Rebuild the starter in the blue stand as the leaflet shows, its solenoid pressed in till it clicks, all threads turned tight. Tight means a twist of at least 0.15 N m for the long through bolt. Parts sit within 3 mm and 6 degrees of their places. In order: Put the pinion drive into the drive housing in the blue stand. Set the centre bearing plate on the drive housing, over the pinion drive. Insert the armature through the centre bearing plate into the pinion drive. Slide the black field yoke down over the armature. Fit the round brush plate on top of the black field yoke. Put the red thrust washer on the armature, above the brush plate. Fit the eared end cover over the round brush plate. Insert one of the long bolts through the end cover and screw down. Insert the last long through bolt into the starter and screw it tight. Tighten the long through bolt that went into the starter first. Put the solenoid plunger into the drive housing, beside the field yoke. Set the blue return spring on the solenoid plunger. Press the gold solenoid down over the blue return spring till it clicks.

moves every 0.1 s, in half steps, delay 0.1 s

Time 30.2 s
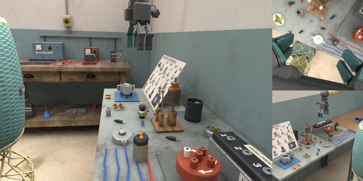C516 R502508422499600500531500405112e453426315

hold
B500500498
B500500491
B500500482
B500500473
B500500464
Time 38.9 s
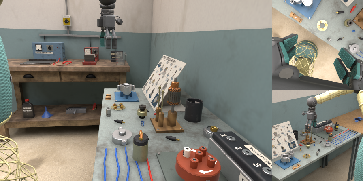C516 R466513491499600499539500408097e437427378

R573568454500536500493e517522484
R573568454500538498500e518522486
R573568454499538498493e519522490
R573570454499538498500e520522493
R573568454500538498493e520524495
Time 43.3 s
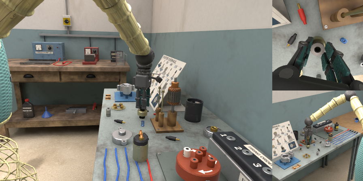C516 R510576463499600500463499407033e457450379

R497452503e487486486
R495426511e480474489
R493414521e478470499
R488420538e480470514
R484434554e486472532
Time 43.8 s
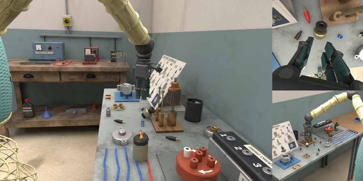C516 R509562465500600500463500407026e453445377

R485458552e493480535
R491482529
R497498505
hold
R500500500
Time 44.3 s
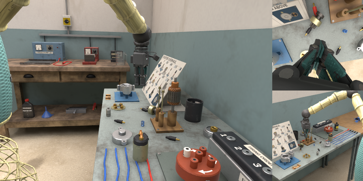C516 R506553474499600499463499407000e451440382

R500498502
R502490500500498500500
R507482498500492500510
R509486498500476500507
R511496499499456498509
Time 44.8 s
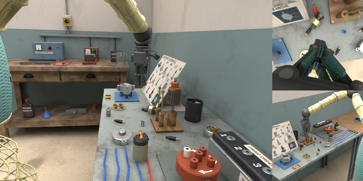C516 R507551474499600499466499406000e450440382

R515506498499440498500e520532478
R520510495500430498508e525542473
R524514494500426498500e523544475
R524514496500424498505e522542479
R522516495500424498500e521542481
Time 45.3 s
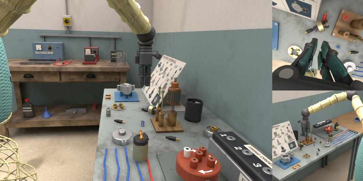C516 R512552473501600500520500402013e455448376

R522514495500424498504e519540480
R524514494500424498500e519540482
R524514496502426499505e518538484
R524514496502424500500e516538485
R522514495500424500505e516538487
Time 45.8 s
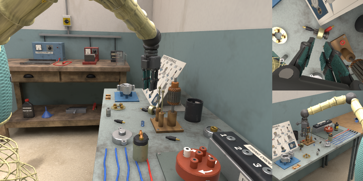C516 R519556471501600502579500439029e460459371

R524514496502426499500e515536489
R522514495502426499504e513532491
R522514493502424499500e514534493
R522514495502424500505e514534495
R522514495500424500500e515534500
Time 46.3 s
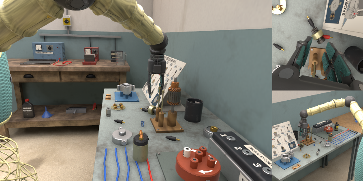C516 R525560470499600504600501506038e464469369

R521516497500424500503
R517514496502430500500
R513514497502438500500
R511516497500454498500
R509520498500470498500
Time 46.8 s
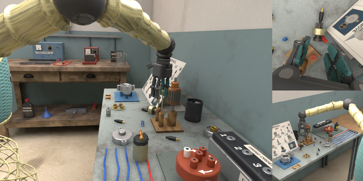C516 R530564468495600504575502566047e468476370

R506526500500486500500e508520502
R504530499
R502522499
hold
hold
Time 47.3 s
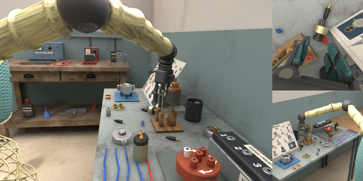C516 R532571468494600503565501576047e469480370

hold
hold
hold
hold
R500498500
hold
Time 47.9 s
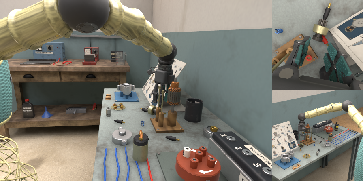C516 R532571468495600503565501576047e469480370

R500500500
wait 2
R496516499499502498500
R492534498499502496500
R492544500
R496542501
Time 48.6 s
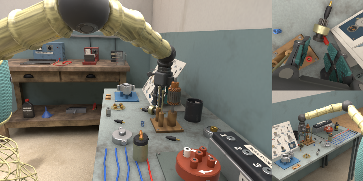C516 R532575467496600502566501575047e470481370

R498538501
R498536501e507518504
R498530501e505514503
R500520500e503510503
R500508502e502506500
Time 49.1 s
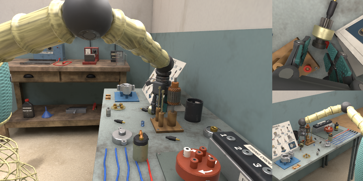C516 R531585467496600502566501575047e471485372

R498502501
hold
hold
R500498500498500500460
R500498500498500500460
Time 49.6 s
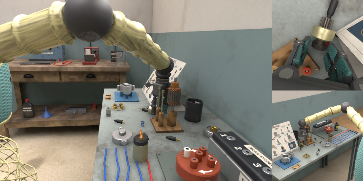C516 R531587467497600503566500575047e471485372

R498498501500500500460
R498500501500500500490
R498500501500500500490
R500500502500500500490
hold
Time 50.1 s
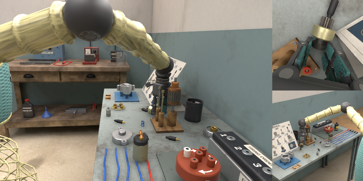C516 R531586467497600502566501575035e471485372

hold
R498500500
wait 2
R500476500
R498450501
R495420503e487474486
R489406503e484470482
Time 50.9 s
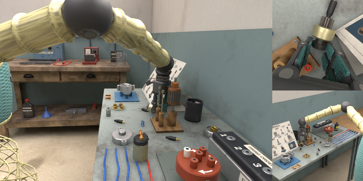C516 R531582467497600502566501575035e471483371

R483418502
R479444503498500500500
R483470504494500492500
R489482503487500486500
R487486501482500481500
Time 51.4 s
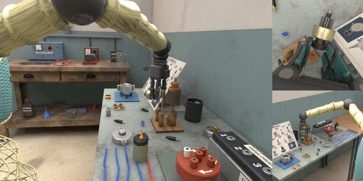C516 R527565468500600500566500575035e467475369

R487486501480500474500e492464523
R485486502478498472500e493464529
R483488502476498473500
R483490504476500473500
R483490502476500473500
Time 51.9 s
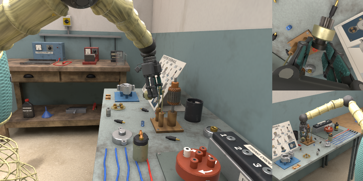C516 R524563468523595480565500576035e465465376

R479490501476500473500e492464549
R479492503476500471500
R479494503478500472500
R479494503476500473500
R477494502476498473500e492476566
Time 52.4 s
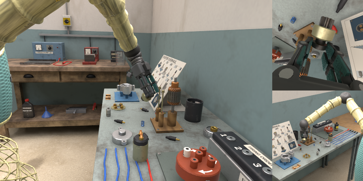C516 R520561468547579461565499576035e462455390

R476496504476500473500e493480568
R475496502476500473500e494482575
R474496504476500471500e490484580
R474496504478500472500e490490580
R475496502476500473500e491496584
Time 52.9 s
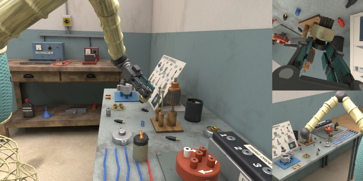C516 R514560469565554447564500577035e460449410

R477496502476500473500e488498588
R478498505476500471500e478494604
R479500503476500471500e465490621
R481500503478500472500e457494629
R483500504481500477500e455500623
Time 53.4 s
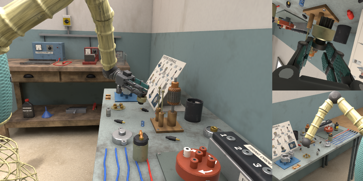C516 R508560469576523439563500578035e455447436

R487504503484500482500e456504609
R487514501491500487500e465512588
R487526503495500495500e486520556
R491540502e506532533
R496548499e515540520
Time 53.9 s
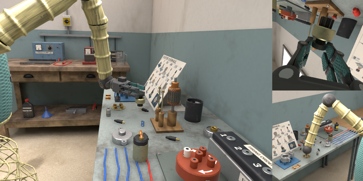C516 R504563470578503438562500578035e446449462

R498544500e517540515
R500532500
R500518500
hold
hold
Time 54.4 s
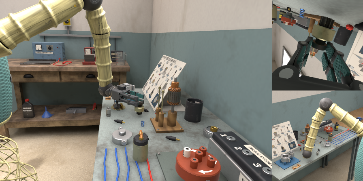C516 R504574470578503437563500578035e449458466

hold
R498504500500502498500
R500510498
R500512498
R498510500
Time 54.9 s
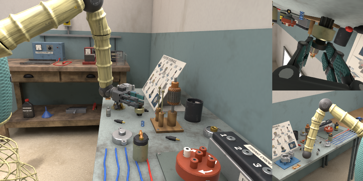C516 R504575469577503437563500577035e450459466

hold
hold
hold
R500500500500500500521
hold
hold
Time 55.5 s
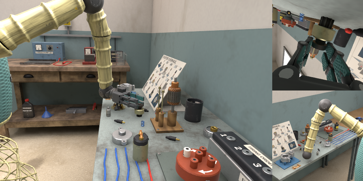C516 R504576469577503437563500577036e450460467

hold
R497498503
R485494511e480490524
R472488522e460482546
R461484531e458480543
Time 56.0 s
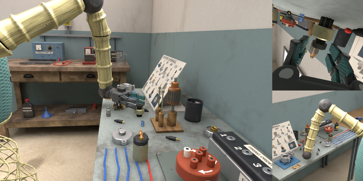C516 R503576470577503437563500578056e449459469

R456482534e468484527
R466486527e480488515
R477490517e487492509
R487496509
hold
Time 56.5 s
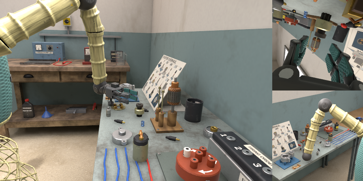C516 R494572477578503437563500578056e441456476

hold
hold
R502476499
R505456497502500500500
R505456495503504503500e493462469
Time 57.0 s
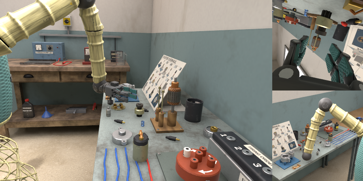C516 R494569478577503437563500578056e440454476

R506468493507512506500e505472462
R508480492513528514500e519478447
R504484491522542520500e529482433
R504484491531552524500e539486417
R506484491537558524503e544492408
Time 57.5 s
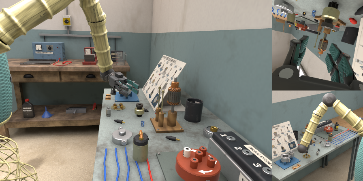C516 R495562476559521422580499560056e442446464

R509484490540560520500e545500404
R509484488544562515500e543504402
R509484488545562511500e539504401
R511484488546560505500e534504399
R513486491546560499500e526504397
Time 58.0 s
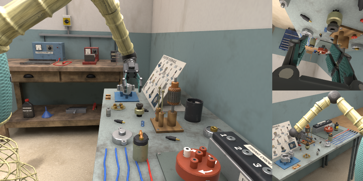C516 R497558473506559419600499507059e453446438

R513486491545562495500e521502394
R513484491544562490500e511496391
R513482489543562486500e502492387
R513484489542562480500e493488387
R515484491539560475503e485484389
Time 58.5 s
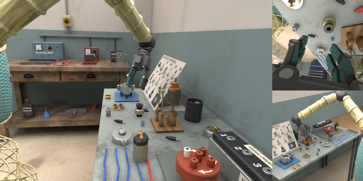C516 R501554471476587456587499451059e457445410

R514482493536560472500e474478397
R515482491531560469500e466472407
R515482491527556468500e459468426
R512486493520550468500e457464448
R510494494514536477500
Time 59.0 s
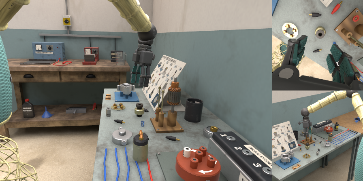C516 R505550468490599494549500413062e450439385

R505500497508522485500
hold
R500500500500502498500
hold
hold
